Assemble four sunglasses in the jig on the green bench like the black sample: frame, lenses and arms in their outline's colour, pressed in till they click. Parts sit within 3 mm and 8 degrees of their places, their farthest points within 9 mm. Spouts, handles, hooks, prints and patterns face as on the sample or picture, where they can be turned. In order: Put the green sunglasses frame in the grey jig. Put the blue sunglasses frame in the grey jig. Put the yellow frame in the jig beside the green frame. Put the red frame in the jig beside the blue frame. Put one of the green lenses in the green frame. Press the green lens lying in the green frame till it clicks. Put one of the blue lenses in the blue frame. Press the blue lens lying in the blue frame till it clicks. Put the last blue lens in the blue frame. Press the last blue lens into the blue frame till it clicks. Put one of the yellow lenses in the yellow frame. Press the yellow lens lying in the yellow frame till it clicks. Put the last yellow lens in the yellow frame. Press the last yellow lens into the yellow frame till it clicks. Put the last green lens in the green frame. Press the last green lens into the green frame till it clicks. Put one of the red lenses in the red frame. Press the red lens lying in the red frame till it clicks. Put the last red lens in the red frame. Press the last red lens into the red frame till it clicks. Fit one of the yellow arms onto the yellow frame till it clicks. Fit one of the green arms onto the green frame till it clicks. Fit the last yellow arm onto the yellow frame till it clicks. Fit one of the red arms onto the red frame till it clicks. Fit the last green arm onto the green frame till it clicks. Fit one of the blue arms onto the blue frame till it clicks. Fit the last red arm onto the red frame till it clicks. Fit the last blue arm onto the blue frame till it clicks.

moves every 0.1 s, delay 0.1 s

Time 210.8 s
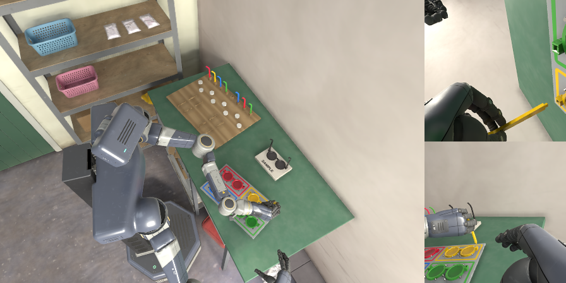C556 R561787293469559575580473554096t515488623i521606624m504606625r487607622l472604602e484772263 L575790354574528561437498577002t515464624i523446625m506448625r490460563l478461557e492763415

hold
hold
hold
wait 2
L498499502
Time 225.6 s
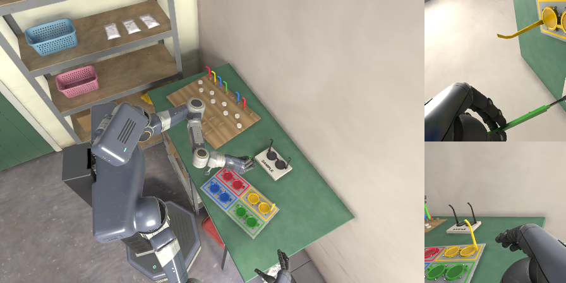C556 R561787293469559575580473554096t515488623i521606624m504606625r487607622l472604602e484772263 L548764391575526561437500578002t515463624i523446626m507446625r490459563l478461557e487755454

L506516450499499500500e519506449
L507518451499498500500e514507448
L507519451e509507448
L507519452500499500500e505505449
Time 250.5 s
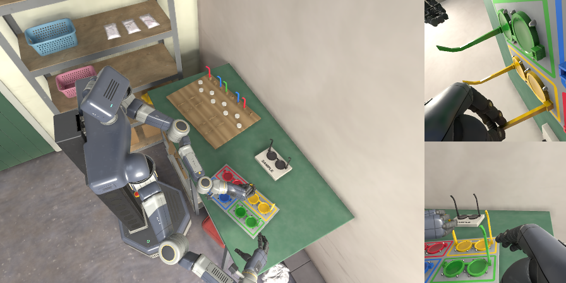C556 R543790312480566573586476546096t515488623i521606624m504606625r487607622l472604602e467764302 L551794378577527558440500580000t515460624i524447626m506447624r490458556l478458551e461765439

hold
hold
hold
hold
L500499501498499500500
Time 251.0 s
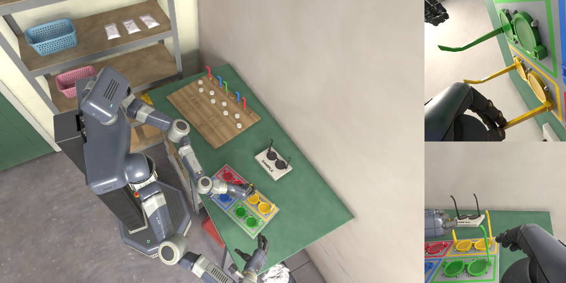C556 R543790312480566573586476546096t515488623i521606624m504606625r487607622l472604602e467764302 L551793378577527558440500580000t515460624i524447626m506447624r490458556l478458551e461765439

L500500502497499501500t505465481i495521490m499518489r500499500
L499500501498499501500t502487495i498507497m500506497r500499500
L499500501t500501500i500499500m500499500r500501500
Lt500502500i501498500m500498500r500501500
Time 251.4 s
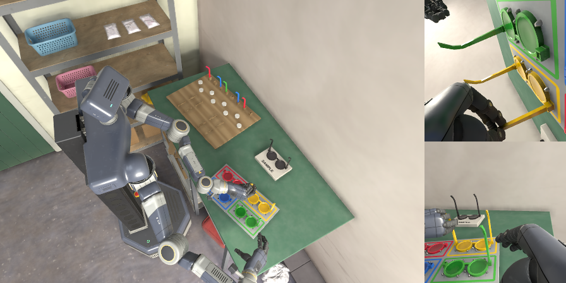C556 R543790312480566573586476546096t515488623i521606624m504606625r487607622l472604602e467764302 L551794378576529558438501579001t515461624i523446626m506446625r490457556l478458551e461765438

Lt500502500i500497500m500497500
Lt500503500i500496500m500496500
Lt500506500i500492499m500494500r500502503l500502504
Lt500505500i500495499m500496500r500501506l500501503
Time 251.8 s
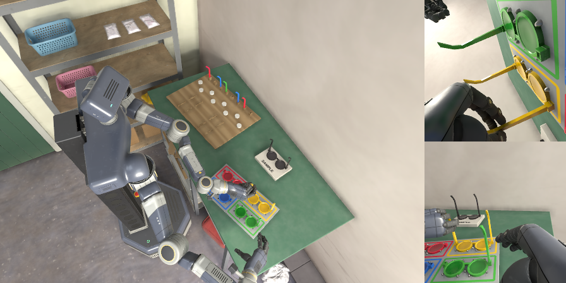C556 R543790312480566573586476546096t515488623i521606624m504606625r487607622l472604602e467764302 L551794378576529558439501579009t515466624i524441626m506441625r490459556l478458551e461765438

Lt500502500r500501505l501502506
Ll500501503
L498499500t500502500i500498500m500497500r500500502l500500503
L493499497r500500502l500500502
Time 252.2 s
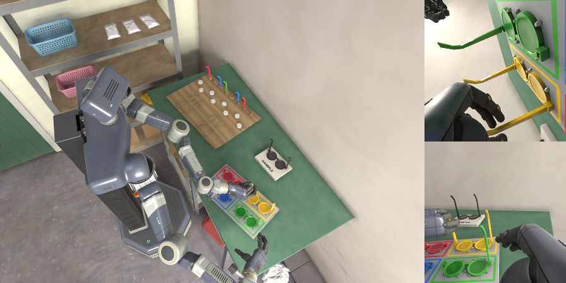C556 R543790312480566573586476546096t515488623i521606624m504606625r487607622l472604602e467764302 L551794378576529558439501579015t515468624i524438625m506439625r490460562l478460557e461765438

L487499494
L480499497r500500502
L476498505r500500502l500500501e502505514
L481499524501501499500r500500502
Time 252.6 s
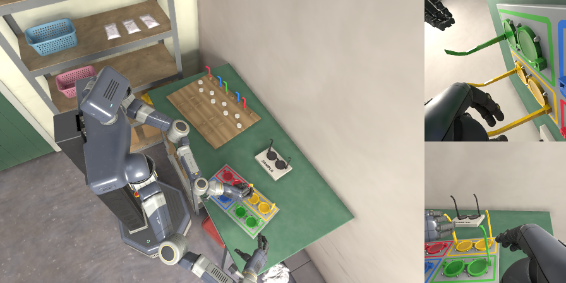C556 R542790311480566573586476546096t515488623i521606624m504606625r487607622l472604602e467764302 L543794377576529558439501579018t515470624i524436625m506436625r490460564l478460558e461767441

L490499541
L496498551500501500500l501501501
L498498554501501500500e498509553
L499498555501501499500e494506552
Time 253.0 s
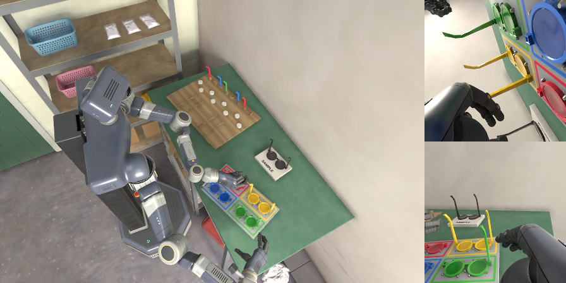C556 R543790312480566573586476546096t515488623i521606624m504606625r487607622l472604602e467764302 L541793397577528557441501580019t515470624i524436625m506436625r490460566l479461560e461772464

L499498555e489506550
L499498555501501499500e486505548
L499498554e483504547
L499498554e480502545
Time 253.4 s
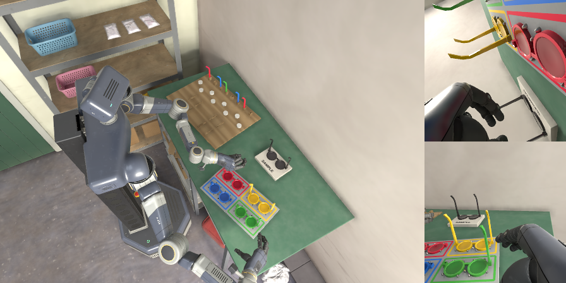C556 R542790312480566573586476546096t515488623i521606624m504606625r487607622l472604602e467764302 L541792421579527555442501582019t515470624i524436625m506436625r490460566l479461560e455774486

L499498554501501500500e477499543
L499498554e474498541
L498498554500501499500e472496539
L499498554e472493536
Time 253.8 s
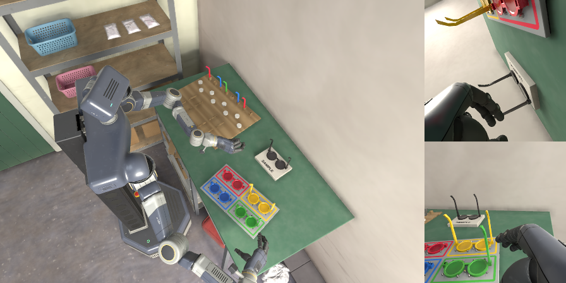C556 R542790312480566573586476546096t515488623i521606624m504606625r487607622l472604602e467764302 L540792445580526554444501583019t515470624i524436625m506436625r490460566l479461560e443774505

L499497555501501499500e472491533
L499498555e471490530
L499498554501501500500
L499498554
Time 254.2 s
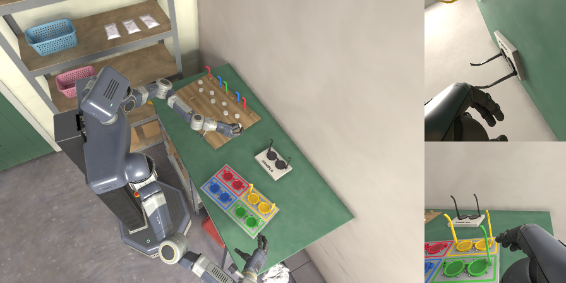C556 R542790312480566573586476546096t515488623i521606624m504606625r487607622l472604602e467764302 L540791469581524553445500584019t515470624i524436625m506436625r490460566l479461560e429769519

L499498555500501499500
L499498554500501499500
L499498552501501499500
L501500549
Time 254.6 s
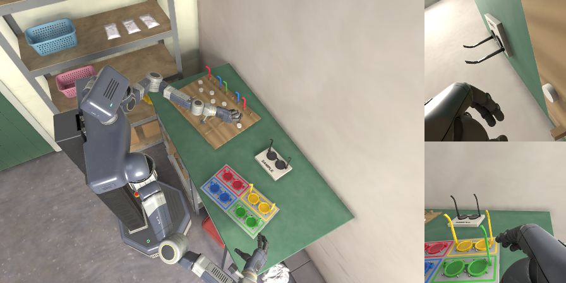C556 R542790312480566573586476546096t515488623i521606624m504606625r487607622l472604602e467763302 L540790493582523552447500585019t515470624i524436625m506436625r490460566l479461560e417766526

L503502545500501500500
L507505539
L510507531
L511509519
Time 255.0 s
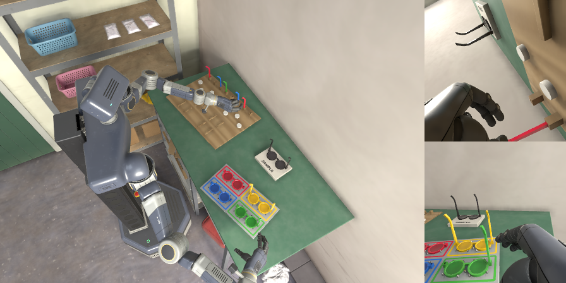C556 R542790312480566573586476546096t515488623i521606624m504606625r487607622l472604602e468763302 L543793510583523551448500585019t515470624i524436625m506436625r490460566l479461560e414766527

L510508509
L505504503
hold
hold
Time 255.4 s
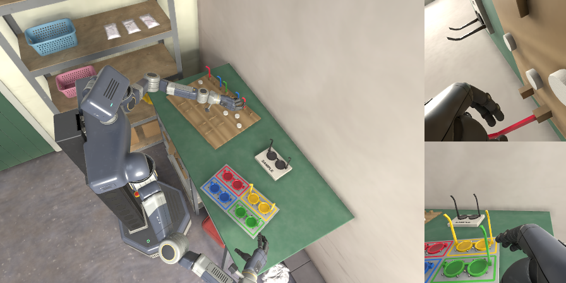C556 R542790312480566573586476546096t515488623i521606624m504606625r487607622l472604602e467763302 L546795513583523551447500585019t515470624i524436625m506436625r490460566l479461560e416768525

hold
hold
L499500500
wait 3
L504499503500501499500
L508499505500502499500
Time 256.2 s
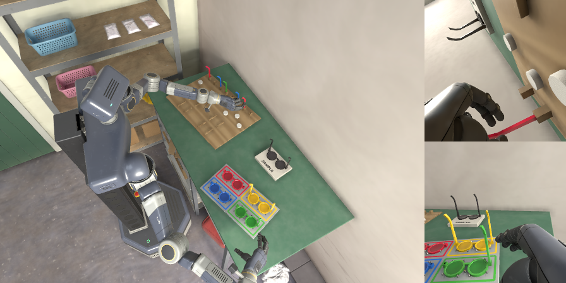C556 R542790312480566573586476546096t515488623i521606624m504606625r487607622l472604602e467763302 L547795513583523551448500585019t515470624i524436625m506436625r490460566l479461560e416768525

L509499506
L508499506
L504499504
L500499502
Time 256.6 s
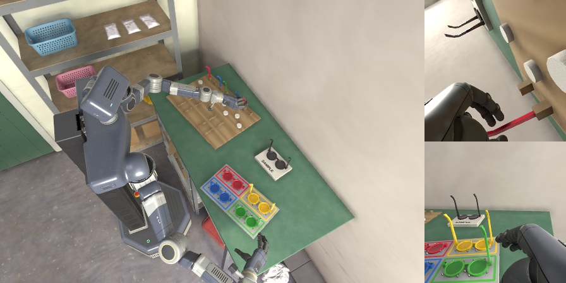C556 R543790312480566573586476546096t515488623i521606624m504606625r487607622l472604602e467763302 L551795515584523550449500586019t515470624i524436625m506436625r490460566l479461560e420768524

hold
Lt500497500i500504500m500503500
Lt500496500m500504500
Lt500496500i500505500m500504500
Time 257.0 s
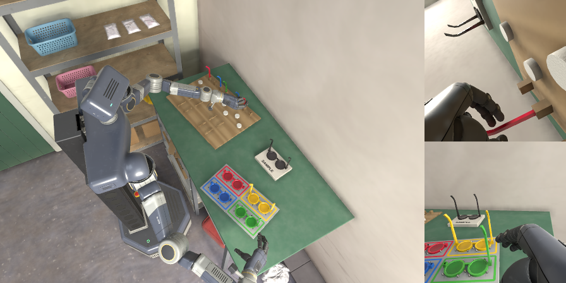C556 R542790312480566573586476546096t515488623i521606624m504606625r487607622l472604602e467763302 L551795515584522550449500586014t515468624i524439625m506439625r490460566l479461560e420768524

Lt500496500i500505500m500504500
Lt500496500i500505500m500504500
Li500505500m500504500
Lt500496500i500505500m500504500
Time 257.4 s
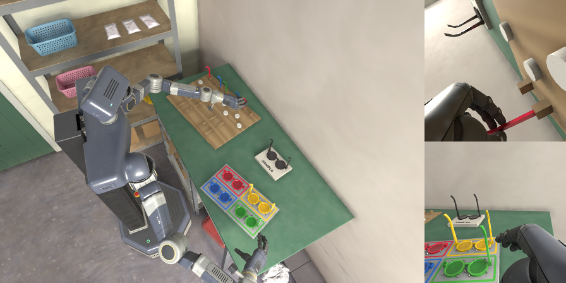C556 R542790312480566573586476546096t515488623i521606624m504606625r487607622l472604602e467763302 L551795515584522550449500586004t515463624i524445626m506443625r490460566l479461560e420768524

Lt500496500i500505500m500504500
Lt500501500i500500499m500505500
Lt500497499i499503499m500500499
Lt501496498r500500499l500499498
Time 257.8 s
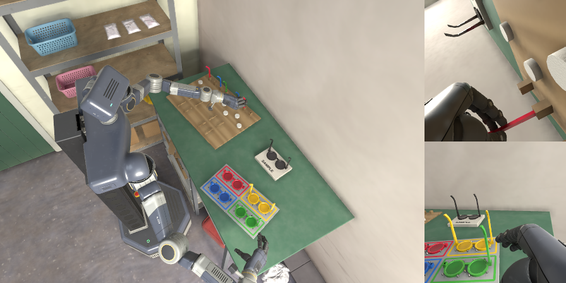C556 R542790312480566573586476546096t515488623i521606624m504606625r487607622l472604602e467763302 L551795515584522550449500586003t515464625i524446626m506447625r490460566l479461560e420768524

Lt501494499m500499500r500500498
L499499501m500501500
Lt500496499i499503499r500500498l500500499
hold
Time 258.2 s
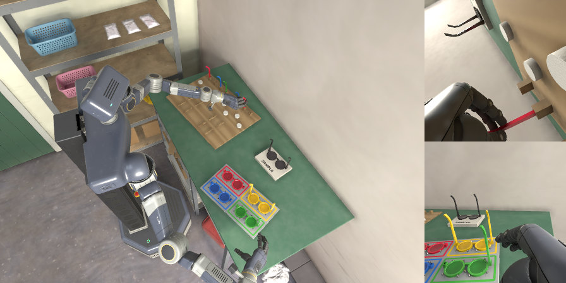C556 R542790312480566573586476546096t515488623i521606624m504606625r487607622l472604602e467763302 L551795515584522550449500586002t515463625i524446626m506445625r490460564l479460558e420768524

hold
L498493500
L498484500
L495471499
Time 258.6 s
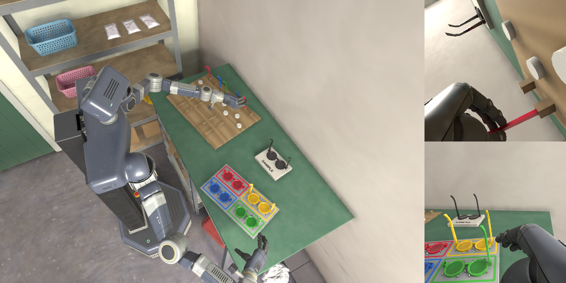C556 R542790312480566573586476546096t515488623i521606624m504606625r487607622l472604602e467763302 L551792515584522550449500586002t515463624i524446626m506446625r490460563l479460557e420765525

L491464494
L491470477
L494481460500499500500
L502487451500498500500e524481495
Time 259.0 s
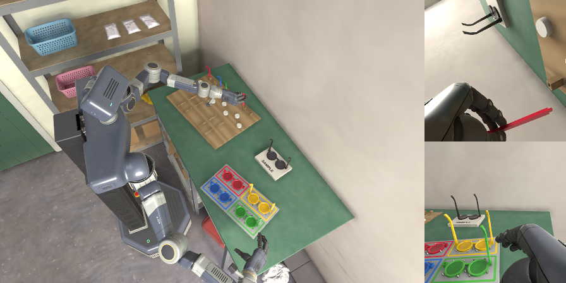C556 R542790312480566573586476546096t515488623i521606624m504606625r487607622l472604602e467763302 L548779505583522550448500586002t515463624i524447626m506445625r490460563l479460557e421752530

L511490448500498500500e535483488
L515492448500497500500e539489482
L515492448
L512493447500498500500
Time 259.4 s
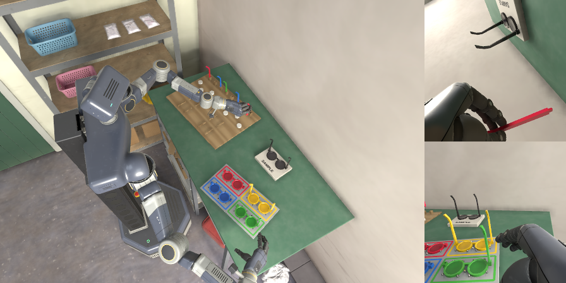C556 R543790312480566573586476546096t515488623i521606624m504606625r487607622l472604602e468763302 L555776482582523553445500584002t515463624i524447626m506445625r490460563l479460557e437746522

L508494447500497500500
L504496446499497500500e534498469
L501499446499498500500
L497501446500498500500
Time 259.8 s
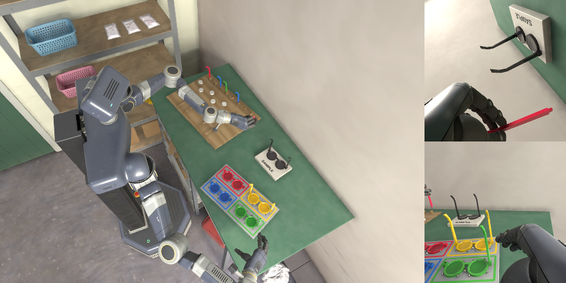C556 R542790312480566573586476546096t515488623i521606624m504606625r487607622l472604602e467764302 L558774458579524556442501581002t515463624i524447626m506445625r490460563l479460557e452745509

L493503447500497500500
L490504447e523506461
L488505447500498500500e521504459
L485506448500497500500e518507457
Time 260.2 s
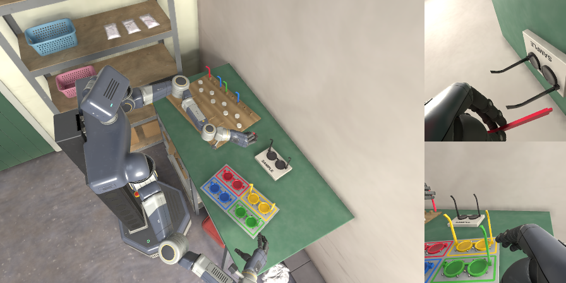C556 R542790312480566573586476546096t515488623i521606624m504606625r487607622l472604602e467763302 L554776434577524559439500579002t515463624i524447626m506445625r490460563l479460557e463748492

L483507449499497500500e514509457
L482508449499498500500e511508455
L481508450500498500500e509507451
L481508450500498500500e505508451
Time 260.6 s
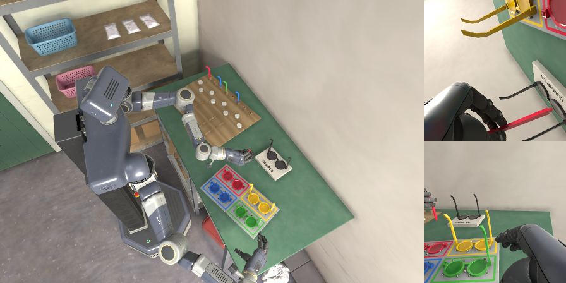C556 R542790312480566573586476546096t515488623i521606624m504606625r487607622l472604602e467764302 L547780411574524562436500577002t515463624i524447626m506445625r490460563l479460557e468752472

L481508450499498500500e502507448
L482509449499498500500e498505446
L485510452500498500500
L496511468500498500500
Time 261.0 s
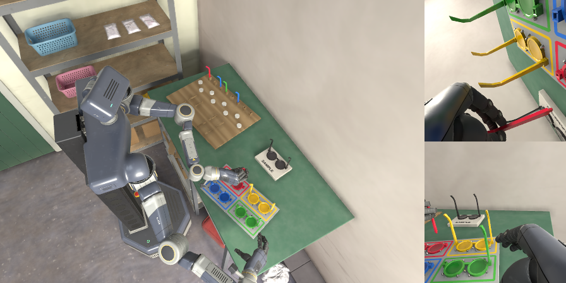C556 R542790312480566573586476546096t515488623i521606624m504606625r487607622l472604602e467764302 L540785388572525565433501574002t515463624i524447626m506445625r490460563l479460557e468755449

L507512486
L509512499499499500500
L505512504
L502507503
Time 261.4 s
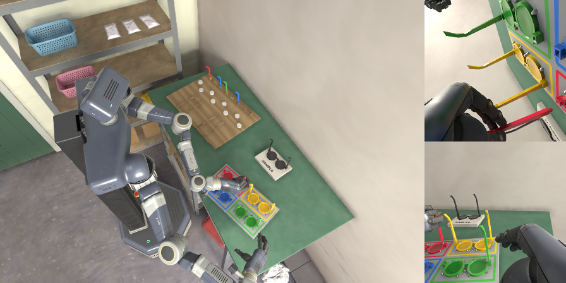C556 R543790312480566573586476546096t515488623i521606624m504606625r487607622l472604602e467764302 L543791385570526566431501573002t515463624i524447626m506445625r490460563l479460557e465757443

hold
hold
hold
L498499501499501499500
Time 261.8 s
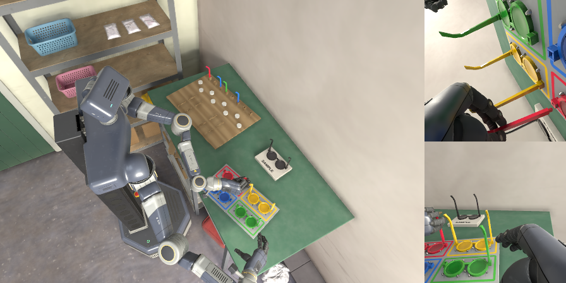C556 R542790312480566573586476546096t515488623i521606624m504606625r487607622l472604602e467764302 L544791385571526566432501573002t515463624i524447626m506445625r490460563l479460557e465757443

L497498501497501498500
L497499501496501498500
L498499501496501498500
L498501501
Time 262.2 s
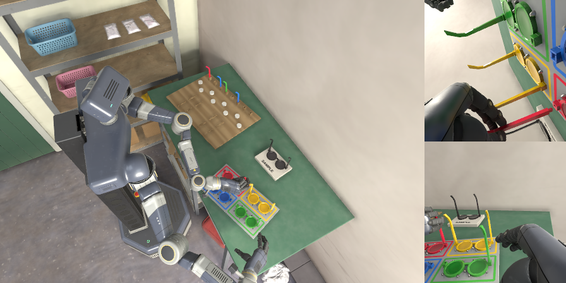C556 R542790312480566573586476546096t515488623i521606624m504606625r487607622l472604602e467764302 L543791385572527563433507574002t515463624i524447626m506445625r490460563l479460557e466758445

L498502501
L499502501
L499502501
L498502501
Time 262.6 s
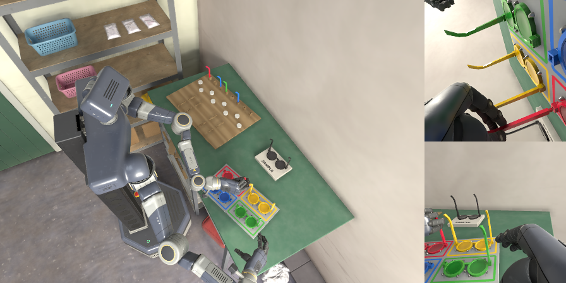C556 R543790312480566573586476546096t515488623i521606624m504606625r487607622l472604602e467764302 L543792385573527563433507574002t515463624i524447626m506445625r490460563l479460557e465759445

L498501501
L499501501
L499502501
hold
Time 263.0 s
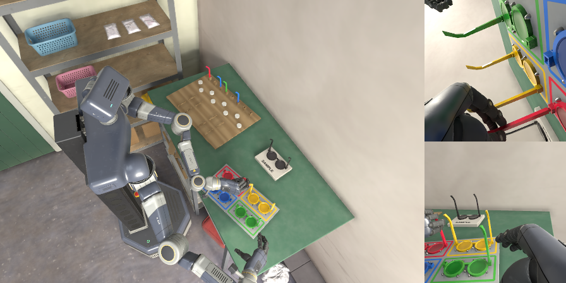C556 R543790312480566573586476546096t515488623i521606624m504606625r487607622l472604602e467764302 L543793385573527563433507574002t515463624i524447626m506445625r490460563l479460557e465759444

hold
hold
L499499501501502501500t502485495i499508497m500507497l500500499
L499499501503504502500t504469486i496516493m499514492r499499498l500500498
L498499501504505503500t507456473i494523488m498521487r500500497
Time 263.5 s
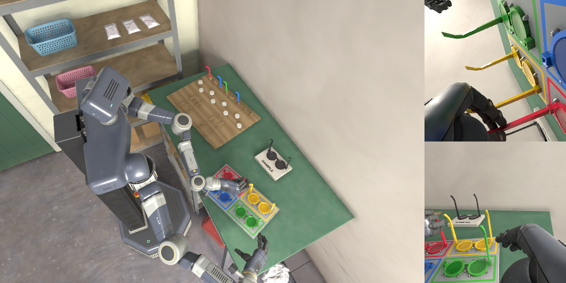C556 R542790312480566573586476546096t515488623i521606624m504606625r487607622l472604602e467764302 L543794385573527562434505575000t515462624i524447626m507446625r490460563l479460557e466759446

L498499501504504503500t508455470i493525486m497522485r500500497l501499498
L499500502502502501500t508455470i494526486r500499497l501499498
L499503501t508456471i493526486m498523485r500499497l501499498
L498505501l500500498
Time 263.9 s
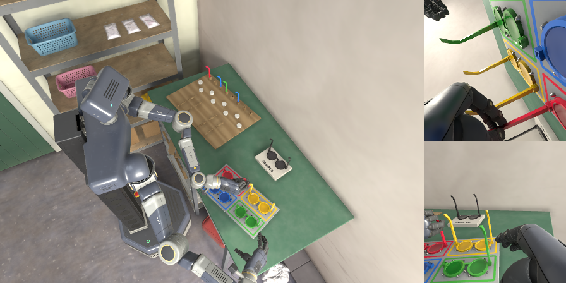C556 R543790312480566573586476546096t515488623i521606624m504606625r487607622l472604602e467764302 L543794385576526560438501578000t515460624i524447626m507447625r490459559l479459554e466759448

L498507501500500501500r500499498l500500498
L498508501
L498510501e499500497
Lm499522485r499499499l500499499
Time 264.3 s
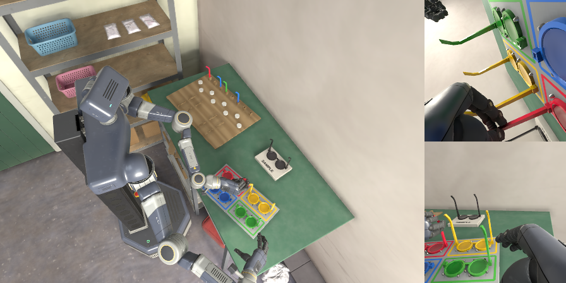C556 R542790312480566573586475546096t515488623i521606624m504606625r487607622l472604602e467764302 L543794385576526560438501579000t514460624i524448626m506447625r490458557l479459552e466759447

L498508501
L498504501
L498500501
L498497502
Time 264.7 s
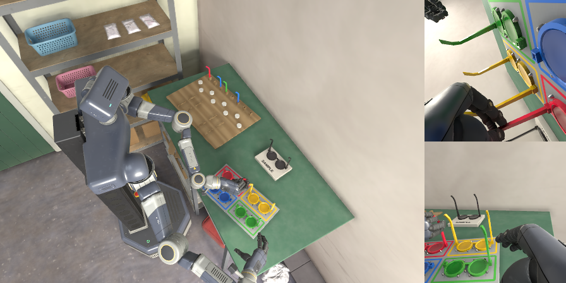C556 R542790312480566573586476546096t515488623i521606624m504606625r487607622l472604602e467764302 L543794385576526560438501579000t514460624i524448626m506447625r490457556l478458551e466758447

L498496501
L498496501
hold
hold
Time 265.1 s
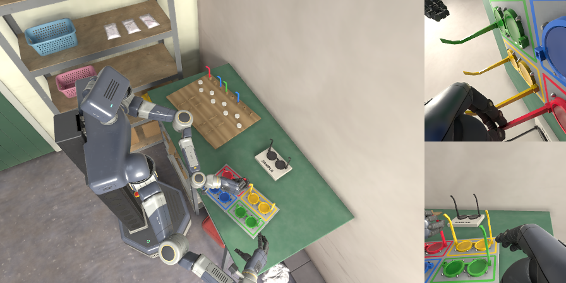C556 R543790312480566573586476546096t515488623i521606624m504606625r487607622l472604602e467764302 L543793385576527560438500579000t515460624i524448626m506447625r490457556l478458551e466758448

hold
L499501501
L499502501t506465481i494520490m499517490
Lt502487495i498507497m500506497
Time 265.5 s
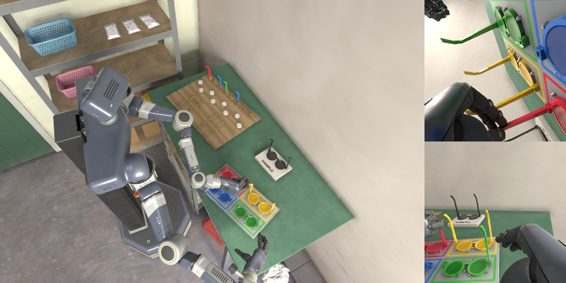C556 R543790312480566573586476546096t515488623i521606624m504606625r487607622l472604602e467764302 L543794385576527560438500578000t515460624i524448626m506447625r490457556l478458551e466758448

L498501501t500501500i500499500m500499500
Lt500502500i500498500m500498500
Lt500503500i500497500m499497500
Lt501504500i500496500m499497500
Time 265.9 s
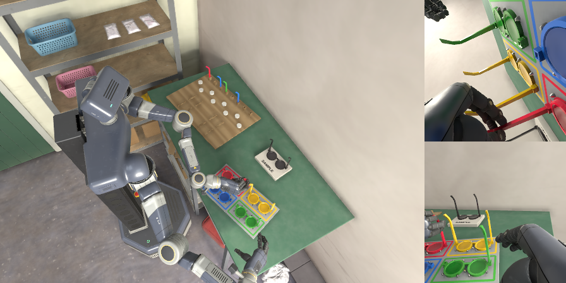C556 R542790312480566573586476546096t515488623i521606624m504606625r487607622l472604602e467764302 L543794385576527560438500578003t514463624i525445626m506444625r490457556l478458551e466758448

Lt501506500i500492499m500494500r500501502l500502504
Lt500504500i499494499m501496500r500502506l500501503
Li499497499r500501504l501502506
Ll501501504
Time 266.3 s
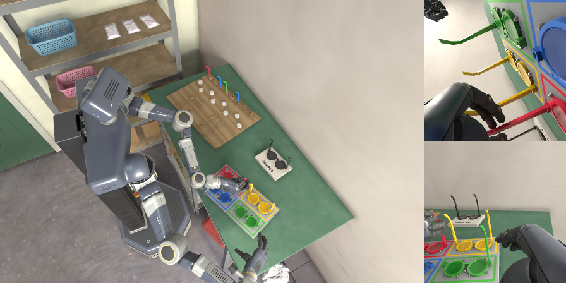C556 R543790312480566573586476546096t515488623i521606624m504606625r487607622l472604602e467764302 L543794385576527560438500578014t515468624i524438625m506439625r490459560l478460554e466758448

L498499500t500502500i500498500m500497500r500500502l500500503
L494499496l500500502
L487499493r500500502
L476498493r500500502
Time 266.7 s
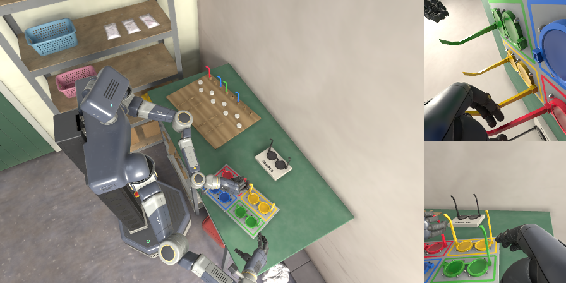C556 R543790312480566573586476546096t515488623i521606624m504606625r487607622l472604602e467764302 L542794385576527560438500578017t515469624i524437625m506437625r490459562l478460558e466758447

L468497498r500500502l501500501
L465496515r500500502e502503518
L467494532e504500534
L479489544500500500500r500501501e504497544
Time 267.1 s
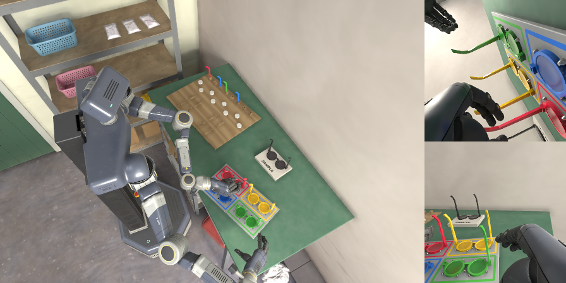C556 R542790311480566573586476546096t515488623i521606624m504606625r487607622l472604602e467764302 L528793387576527559438500579019t515470624i524436625m506436625r490459565l479461559e467759455

L492485550r500501501e502494549
L503481551501500499500e499490550
L509479550501501499500e496486549
L512479549e493484548
